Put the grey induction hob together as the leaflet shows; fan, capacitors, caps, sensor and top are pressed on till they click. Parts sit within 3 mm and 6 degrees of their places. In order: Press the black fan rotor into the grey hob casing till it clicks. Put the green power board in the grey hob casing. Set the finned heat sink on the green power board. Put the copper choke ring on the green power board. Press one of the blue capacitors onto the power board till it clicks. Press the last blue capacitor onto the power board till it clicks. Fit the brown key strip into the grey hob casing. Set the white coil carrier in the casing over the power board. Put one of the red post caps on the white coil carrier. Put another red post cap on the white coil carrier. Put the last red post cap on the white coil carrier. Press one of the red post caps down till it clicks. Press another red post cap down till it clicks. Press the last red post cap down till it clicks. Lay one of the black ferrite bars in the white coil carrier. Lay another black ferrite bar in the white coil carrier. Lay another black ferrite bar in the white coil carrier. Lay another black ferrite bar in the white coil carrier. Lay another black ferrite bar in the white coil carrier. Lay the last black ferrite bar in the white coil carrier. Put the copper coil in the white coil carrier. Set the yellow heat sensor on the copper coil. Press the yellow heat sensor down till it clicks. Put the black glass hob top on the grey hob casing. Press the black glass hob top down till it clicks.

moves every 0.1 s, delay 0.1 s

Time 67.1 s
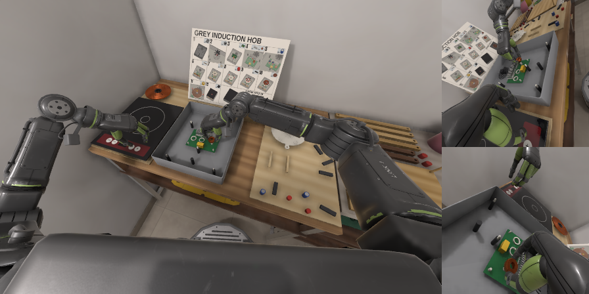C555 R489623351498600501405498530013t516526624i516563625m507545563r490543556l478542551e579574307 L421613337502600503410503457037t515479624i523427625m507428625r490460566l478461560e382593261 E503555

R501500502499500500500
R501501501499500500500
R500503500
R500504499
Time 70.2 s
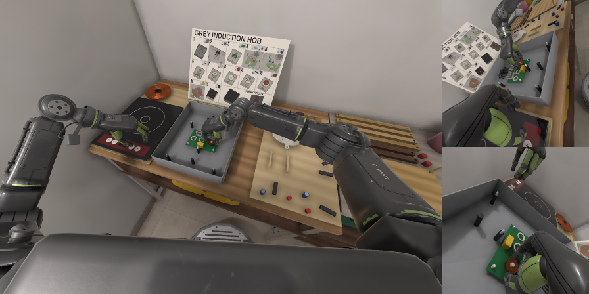C555 R489630352499600499405499530017t517523624i515566625m507545563r490543556l478542551e577577307 L421613337502600503410503457037t515479624i523427625m507428625r490460566l478461560e382593261 E503555

Rt498499500i500508500r500498507l501497504
Ri500504500m499500506l501498505
Ri500499500m499500506r500499503l500500503
R501498499i500498500r500500502l500500503
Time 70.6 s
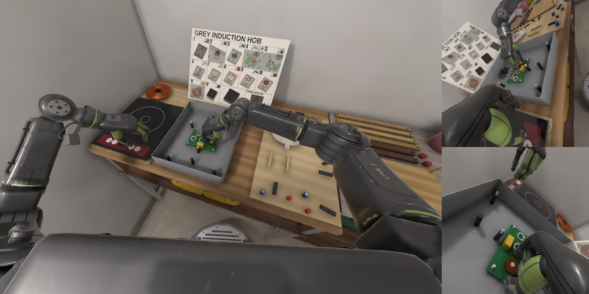C555 R489630352498600499405499530024t515520624i515575625m506544570r490541562l479539556e577577307 L421613337502600503410503457037t515479624i523427625m507428625r490460566l478461560e382593261 E503555

R501491499t500502500r500499503l500500503
R501481499t501508499i501493499m500499500r500500502l501500502
R506469495t500499500i500499500m500500501r500500502l500500502
R515460490t500498500
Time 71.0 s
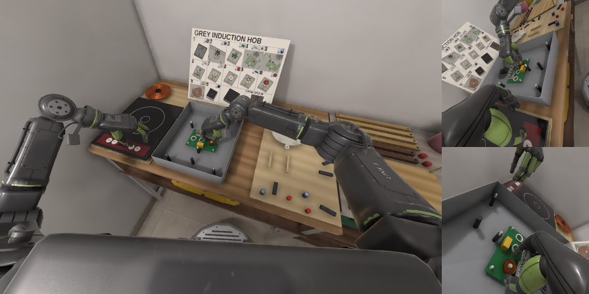C555 R489625352499600499405499530018t516524624i516571625m506543573r490540565l479539559e579574307 L421613337502600503410503457037t515479624i523427625m507428625r490460566l478461560e382593261 E503555

R526461483
R535470476
R541479472e541488482
R544487470
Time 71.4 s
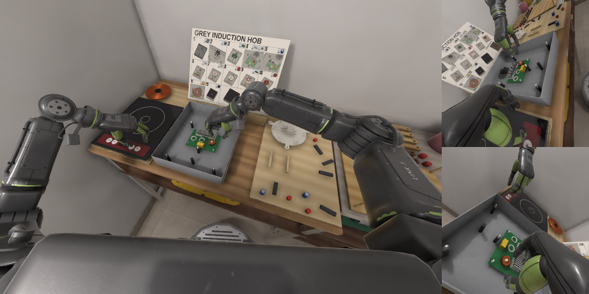C555 R501610344498600500405499530022t515521624i515573625m506544574r490541566l478539560e595568302 L421613337502600503410503457037t515479624i523427625m507428625r490460566l478461560e382593261 E503555

R545492469
R545496469
R545499469500501500500
R546500469
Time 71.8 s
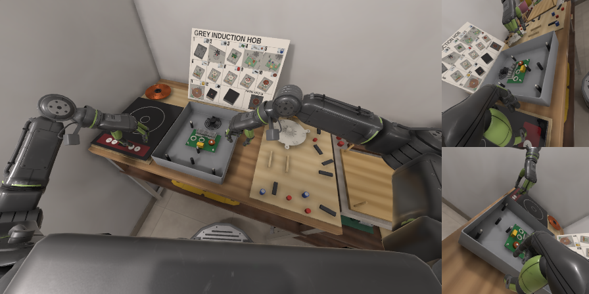C555 R520608331498600500405498531022t515521624i515573625m506544574r490541566l478539560e613566287 L421613337502600503410503457037t515479624i523427625m507428625r490460566l478461560e382593261 E503555

R546499469
R546499468499500499500
R545499469
R545500469
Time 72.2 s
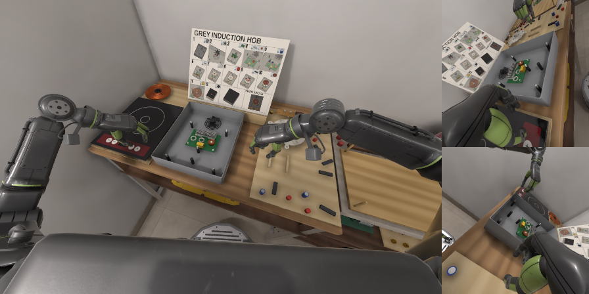C555 R537608320499600501405498532022t515521624i515573625m506544574r490541566l478539560e624564272 L421613337502600503410503457037t515479624i523427625m507428625r490460566l478461560e381593261 E503555

R545501469
R546502469
R545506469
R544511470500500499500
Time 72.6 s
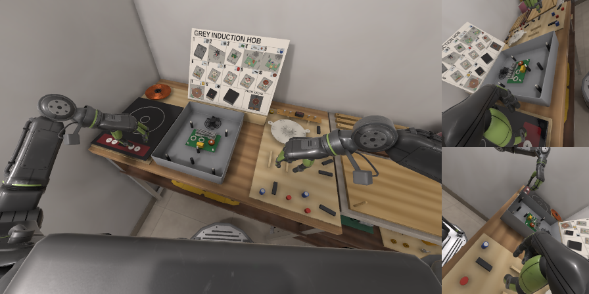C555 R557608307499600500405499532022t515521624i515573625m506544574r490541566l478539560e633556247 L421613337502600503410503457037t515479624i523427625m507428625r490460566l478461560e381593262 E503555

R539519472
R533528476
R523531484
R512529492
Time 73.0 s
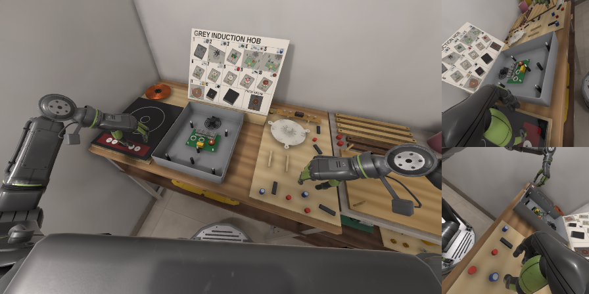C554 R575618294499600501405499532022t515521624i515573625m506544574r490541566l478539560e633546228 L421612338502600503410503457037t515479624i523427625m507428625r490460566l478461560e381593262 E503555

R503520497
hold
hold
hold
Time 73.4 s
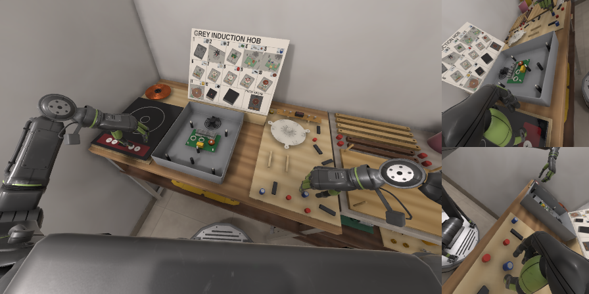C555 R576625293499600500405499532022t515521624i515573625m506544574r490541566l478539560e633547228 L421612337502600503410503457037t515479624i523427625m507428625r490460566l478461560e381593262 E503555

R500499500
hold
R500500500i500499500
R499502501t500505499i500494499m500500499l501500499
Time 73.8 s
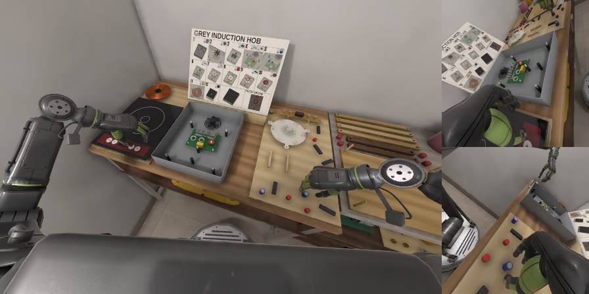C555 R576625293499600500405499532022t515521624i515573625m506544574r490541566l478539560e633547229 L421612337502600503410503457037t515479624i523427625m507428625r490460566l478461560e381593262 E503555

R499504502t500503500i500497500m501500500l501500500
R499507501t500507499i500493499m500500499r500500499l500500499
R500510500t500498501i500501501m500500501r500499500l500500501
R500509499t500506499i501493498m500500499r500500499l500500499
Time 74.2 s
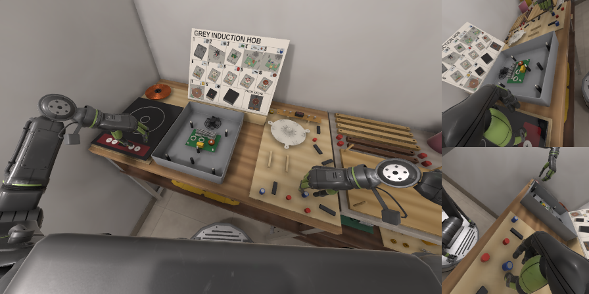C555 R576628294499600501405499532015t515526624i515568625m506544573r490541565l479539559e634548231 L421612337502600503410503457037t515479624i523427625m507428625r490460566l478461560e381593262 E503555

R500506499t500498501i500501500m500500501r500500501l500500501
Ri500501500
R500500499i499504501
Rt500499500
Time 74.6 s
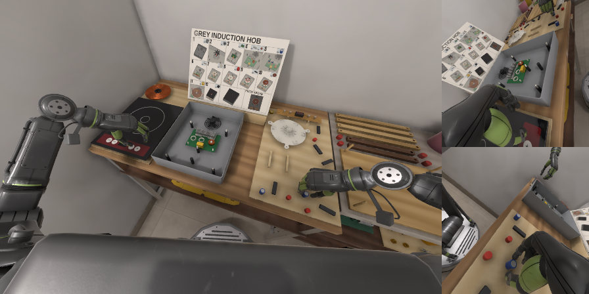C555 R576630294499600500405499532016t515525624i516568625m506544574r490540566l479539560e634549231 L421612337502600503410503457037t515479624i523427625m507428625r490460566l478461560e381593262 E503555

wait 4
R499500500
hold
R499500500
hold
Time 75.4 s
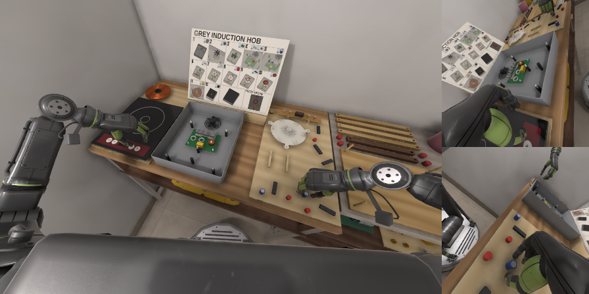C555 R576631294499600500405499532017t515524624i515569625m506544574r490540566l478539560e634549232 L421612337502600503410503457037t515479624i523427625m507428625r490460566l478461560e381593262 E503555

hold
Rt500501500
Rt500505500i500496500
hold
Ri500496500
Rt500504500i500495500
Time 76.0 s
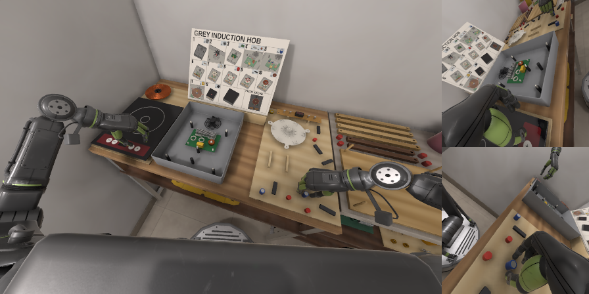C555 R576631294499600500405499532011t515528624i515566625m506544574r490540566l478539560e634549232 L421612337502600503410503457037t515479624i523427625m507428625r490460566l478461560e381593262 E503555

hold
Rt499503500i500495500
Rt499503500i500495500
Rt500501500i500499500
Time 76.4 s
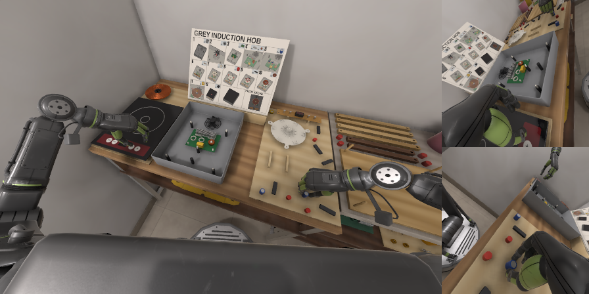C555 R576631294499600500405499532007t515531624i515562626m506544574r490540566l478539560e634549232 L421612337502600503410503457037t515479624i523427625m507428625r490460566l478461560e381593262 E503555

Rt502512496i502488495m500500498r500500498l500500498
Rt503524491i504478490m500500497r500500497l501500497
Rt504530487i506472486
Ri505473487m500500497r500500497l501501497
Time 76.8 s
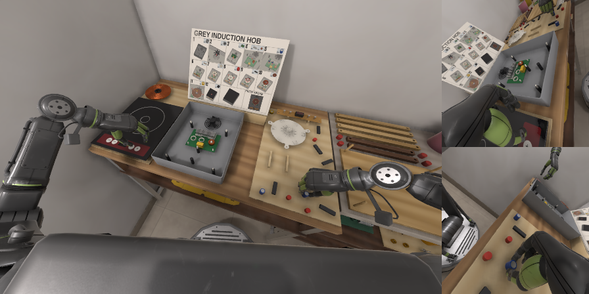C555 R576631294499600500405499532004t515533624i516560625m506544573r490540565l478539559e634549232 L421612337502600503410503457037t515479624i523427625m507428625r490460566l478461560e381593262 E503555

R500492499m500500497r500500497
R500480499i505472487m500500497l500500498
R495468503m500500497r500500497l500500498
R487460508
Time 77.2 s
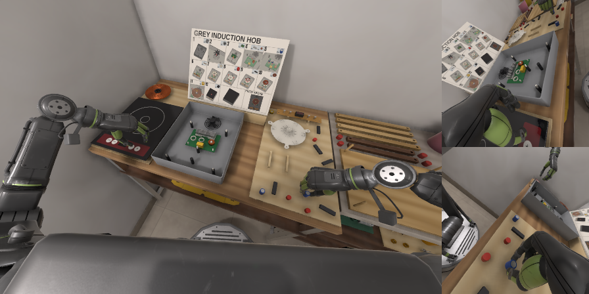C555 R576627294500600501405499532003t516534624i517560625m507544569r490540561l479540556e634548230 L421613337502600503410503457037t515479624i523427625m507428625r490460566l478461560e381593262 E503555

R476461514m500500497r500500497l500501498
R466469520
R459480525m500500497r499501498l500501498
R455487527e496522553
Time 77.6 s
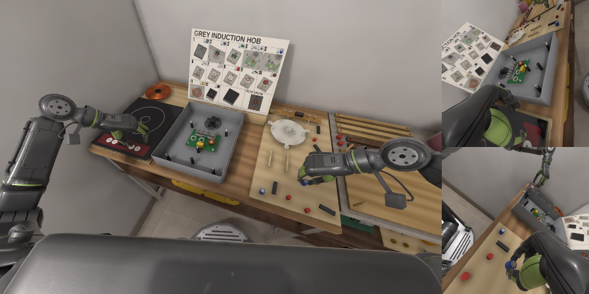C554 R564611301500600500405500532003t516534624i517560625m507544566r491540558l479541553e634553241 L421612338502600503410503457037t515479624i523427625m507428625r490460566l478461560e381593262 E503555

R455492527m500501497l500501498e490517557
R455495527r500501499e485517557
R454498526
R454499526
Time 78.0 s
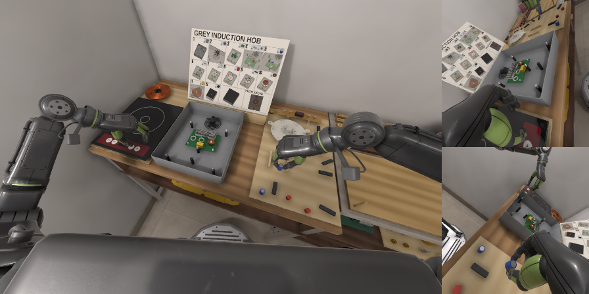C555 R547608312500600500405500531003t516534624i517560625m507545563r490541557l478542551e630559259 L421613337502600503410503457037t515479624i523427625m507428625r490460566l478461560e381593262 E503555

R454499526501500501500t504528488r500501499
R455499526
R455499526
R455499526e463503541
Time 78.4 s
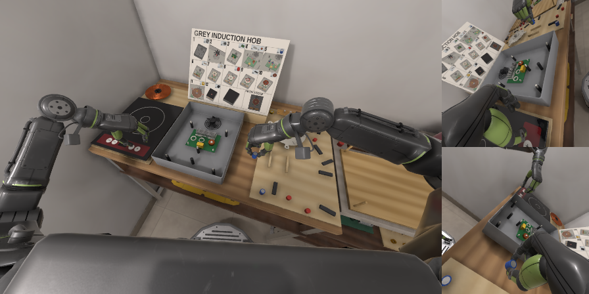C555 R525608325499600500405500531004t516534624i517560625m507545563r490542556l478542551e613567287 L421613337502600503410503457037t515479624i523427625m507428625r490460566l478461560e382593261 E503555

R455499526
R455499526
R455499526
R456499526
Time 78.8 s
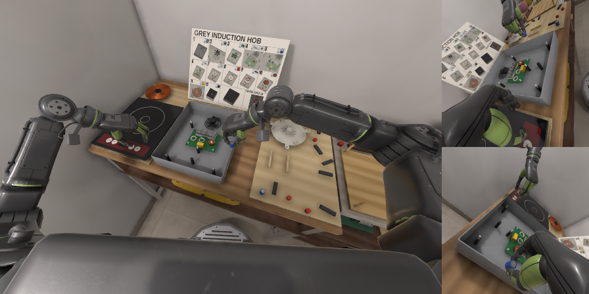C555 R508608335500600500405500531004t516534624i517560625m507545563r490542556l478542551e600567299 L421613337502600503410503457037t515479624i523427625m507428625r490460566l478461560e382593261 E503555

R456500526
R456502527
R457506526
R457510526e450500512
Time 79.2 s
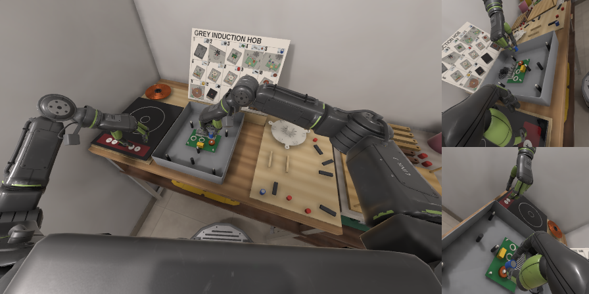C555 R485609348500600500405500531004t516534624i517560625m507545563r490542556l478542551e574568310 L421613337502600503410503457037t515479624i523427625m507428625r490460566l478461560e382593261 E503555

R461518523t505528488
R468526520
R479530513
R491528506
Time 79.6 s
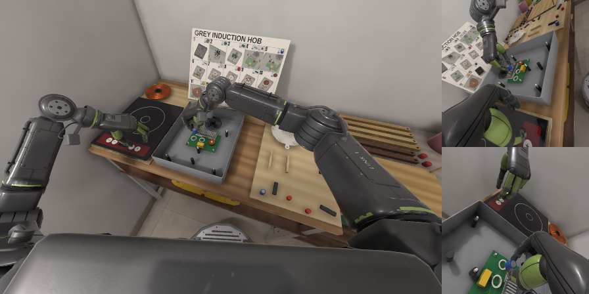C555 R469618358500600500405500531004t516534624i517560625m507545563r490542556l478542551e556571312 L421613337502600503410503457037t515479624i523427625m507428625r490460566l478461560e382593261 E503555

R499519501
R502508500
R502501499
hold
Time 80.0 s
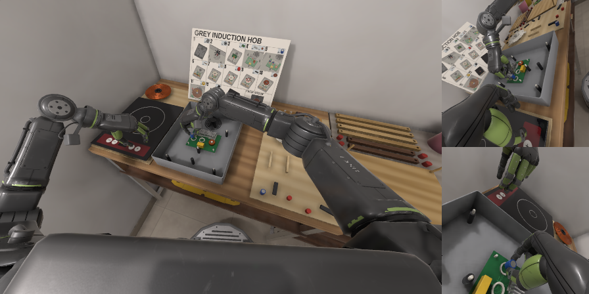C555 R468625359499600500405499531004t516534624i517560625m507545563r490542556l478542551e554574311 L421613337502600503410503457037t515479624i523427625m507428625r490460566l478461560e382593261 E503555

R501499499500499500500
hold
hold
R502500498502500500500
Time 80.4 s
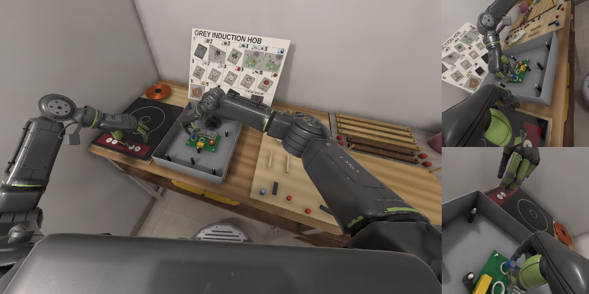C555 R468625359499600500405499531004t516534624i517560625m507545563r490542556l478542551e554574311 L421613337502600503410503457037t515479624i523427625m507428625r490460566l478461560e382593261 E503555

R503501498503500500500
R503503499
R502503499
R501504499
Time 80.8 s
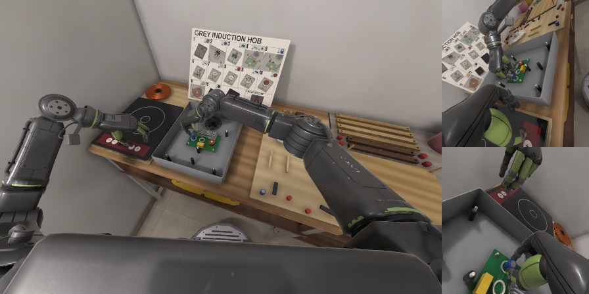C555 R468626359499600503405499531004t516534624i517560625m507545563r490542556l478542551e556575311 L421613337502600503410503457037t515479624i523427625m507428625r490460566l478461560e382593261 E503555

R501504499
R501503499
R501502498
R501501498
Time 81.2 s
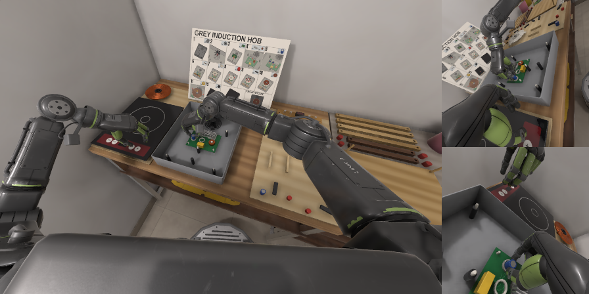C555 R468628359499600503405499531004t517534624i517560625m507545563r490542556l478542551e555576310 L421613337502600503410503457037t515479624i523427625m507428625r490460566l478461560e382593261 E503555

R501502499
R501503499
R501499499
hold
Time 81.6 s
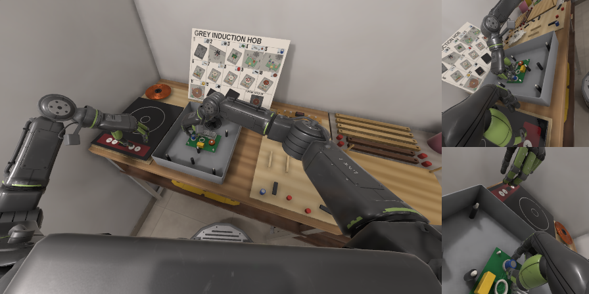C555 R468628360499600503405498531004t517534624i517560625m507545563r490542556l478542551e555576311 L421613337502600503410503457037t515479624i523427625m507428625r490460566l478461560e382593261 E503555

R501499499
Rt505528488
hold
hold
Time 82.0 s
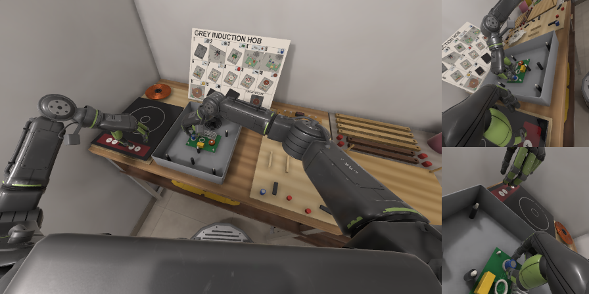C555 R468628359499600503405499531004t517534624i517560625m507545563r490542556l478542551e555576310 L421613337502600503410503457037t515479624i523427625m507428625r490460566l478461560e382593261 E503555

hold
R501502499
R501504499
R501506498
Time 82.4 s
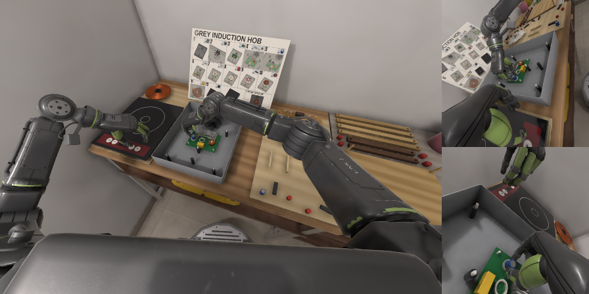C555 R468628359499600503405498531004t518533624i517559625m507545563r490542556l478542551e555576310 L421613337502600503410503457037t515479624i523427625m507428625r490460566l478461560e382593261 E503555

R501508498
R501510499
R502512499
R502514498t501528488
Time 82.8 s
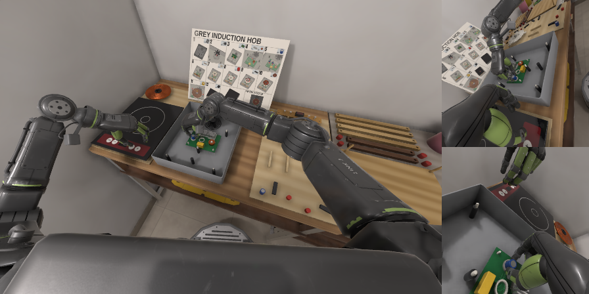C554 R468629360499600503405498531004t518533624i517559625m507545563r490542556l478542551e554577311 L421613337502600503410503457037t515479624i523427625m507428625r490460566l478461560e382593262 E503555

R501516498
R501518498
R500500500500500500500
R501499500
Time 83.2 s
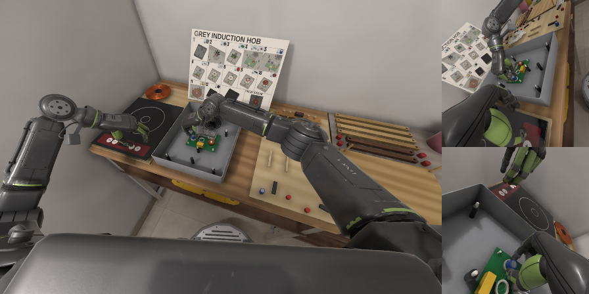C554 R468629361498600504405497531004t517533624i517559625m507545563r490542556l478542551e554577311 L421613338502600503410503457037t515479624i523427625m507428625r490460566l478461560e382593263 E503555

R501501500500500500500
hold
hold
hold
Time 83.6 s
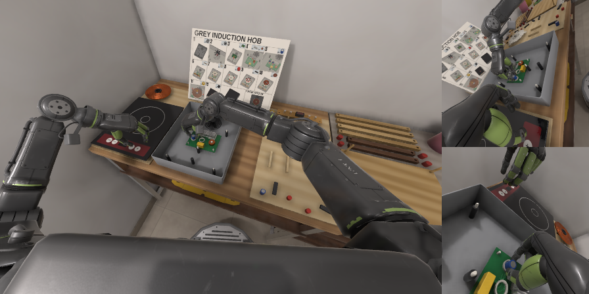C555 R468629360499600503405498531004t517532624i517558625m507545563r490542556l478542551e555577310 L421613337502600503410503457037t515479624i523427625m507428625r490460566l478461560e382593261 E503555

R501499499
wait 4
R501499499
hold
hold
hold
Rt501517494i502484494
R502500499t500502500i500498500
R502501498t500498500i500502500
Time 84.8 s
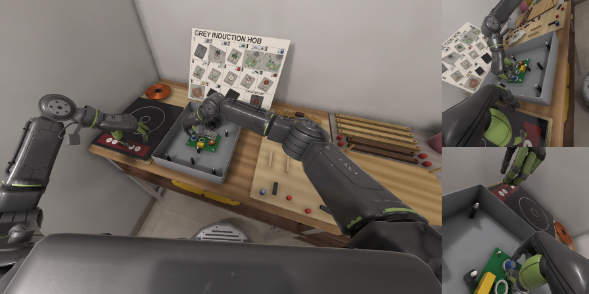C555 R468629359499600503405498531004t517532624i517559625m507545563r490542556l478542551e555577310 L421613337502600503410503457037t515479624i523427625m507428625r490460566l478461560e382593261 E503555

Rt500496500i500504500
R502501499499500499500t500494500i500505500m500500502r500499502l500499501
Rt499495500i499506500m500499506r500499504l500498504 L501499499
R500498499500500500500t499497500i498506500l500499503
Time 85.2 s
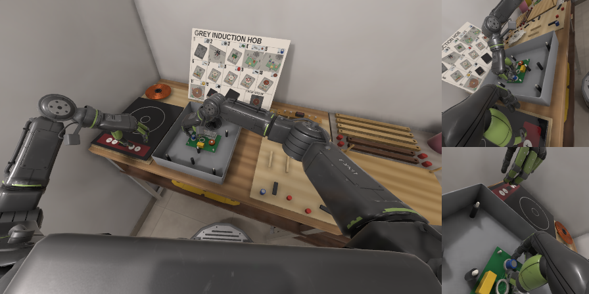C555 R469629359499600502405499531012t517527624i517564625m507545564r490542557l478541551e555577310 L421613337502600503410503457037t515479624i523427625m507428625r490460566l478461560e382593261 E503555

Ri498503500m500500506r500499506l501499505
Rt499500500m500500506
Ri500499500r500499505l500500503
R501493499t499501500i500499500r500500502l500500502
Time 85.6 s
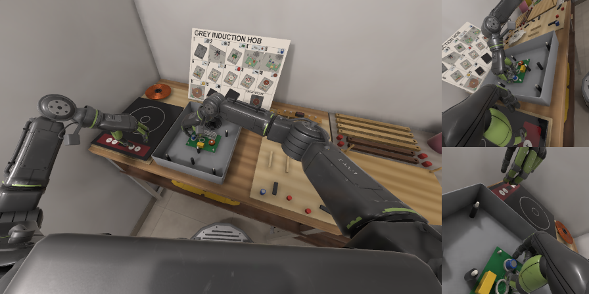C555 R468629359499600503405499531016t516526624i515568625m507544570r490541563l479540556e555577310 L421613337502600503410503457037t515479624i523427625m507428625r490460566l478461560e382593261 E503555

R502483498m499500502r500500502l500500502
R505472495500498500500
R512462489500496500500r500500501
R521461481500495500500
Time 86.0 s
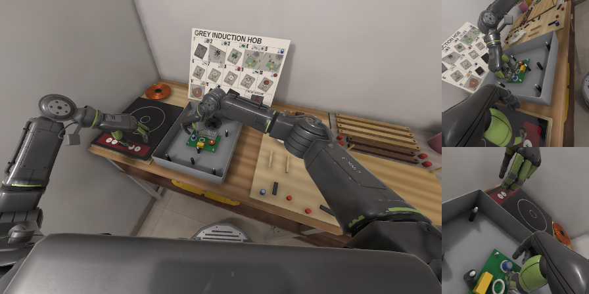C555 R470621358499600503404499529014t515526624i515568626m506544574r490540565l478540559e559573311 L421613337502600503410503457037t515479624i523427625m507428625r490460566l478461560e382593261 E503555

R531469473500494500500
R537478468499493500500l501499501e542492495
R540486464499492500500
R540492463499492500500
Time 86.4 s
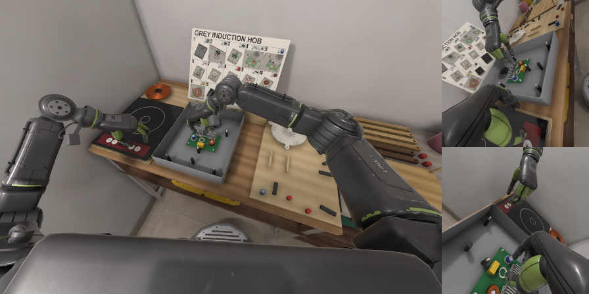C555 R483609347499600503402499520014t515526624i515568626m506544574r490540566l479539559e578569309 L421613337502600503410503457037t515479624i523427625m507428625r490460566l478461560e382593261 E503555

R541496462499492499500
R541498462499491499500
R541499463498491500500
R542499463498491500500
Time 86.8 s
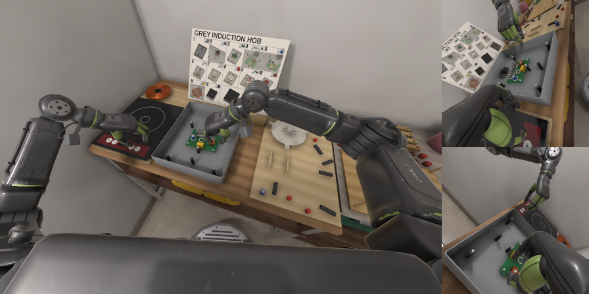C555 R500607331499600503400499508014t515526624i515568626m506544574r490540566l479539560e596570301 L421613337502600503410503457037t515479624i523427625m507428625r490460566l478461560e382593261 E503555

R542500462499491500500
R541501462499492499500e538495470
R541502463499492499500
R541505463499492499500
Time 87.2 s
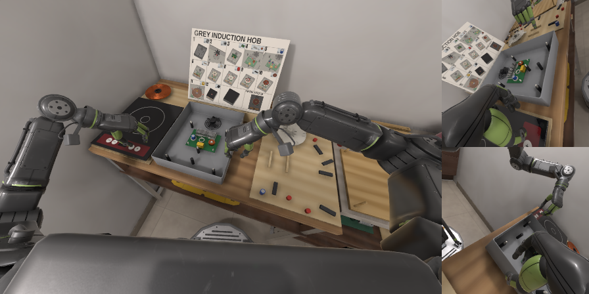C555 R515607317500600502400500497014t515526624i515568626m506544574r490540566l479539560e608570291 L421613337502600503410503457037t515479624i523427625m507428625r490460566l478461560e382593261 E503555

R540510463499492500500
R538517466499493500500
R533526471499493499500
R524531478499495499500
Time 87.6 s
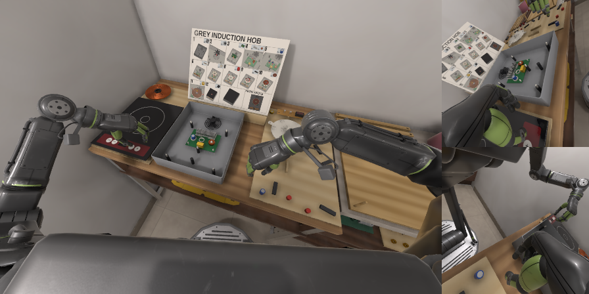C555 R534613301500600502401500485014t515526624i515568626m506544574r490540566l479539560e624568270 L421613337502600503410503457037t515479624i523427625m507428625r490460566l478461560e382593262 E503555

R512530488499497500500
R504522495499498500500
R501511499
hold
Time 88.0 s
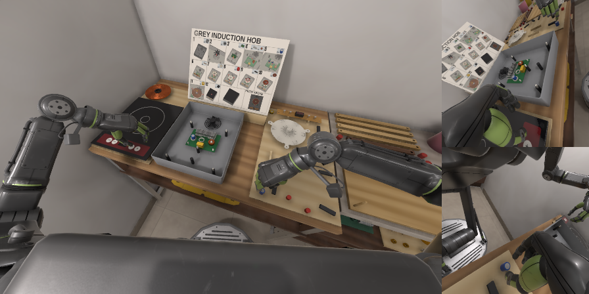C555 R538624297500600500402500480014t515526624i515568626m506544574r490540566l479539560e625570266 L421613337502600503410503457037t515479624i523427625m507428625r490460566l478461560e381593262 E503555

hold
hold
R499501498t500498500i500502500
R497504498501501501500
R498508498i500501500
